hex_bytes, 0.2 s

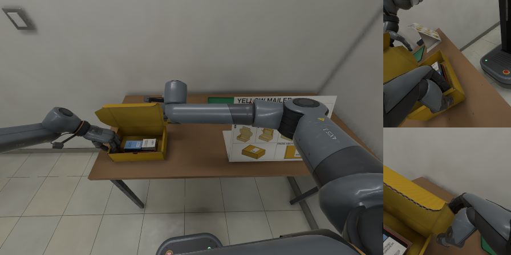R -120 461 497, -23 97 1, -9 -3 99, 52, tips 16 12 124, 27 81 125, 6 81 124, -16 81 121. L -364 567 363, 0 100 -1, -99 0 -12, 4, tips 16 -35 123, 24 -54 124, 6 -56 124, -14 -58 121. Base. Head -7 49. Camera 1377, 0 75 66, 100 0 0

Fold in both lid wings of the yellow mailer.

7377D77BD8237D97DA751800800800800800800800800800800800800800800800800800800FFF800800800800800800800800800800800800800800800800800
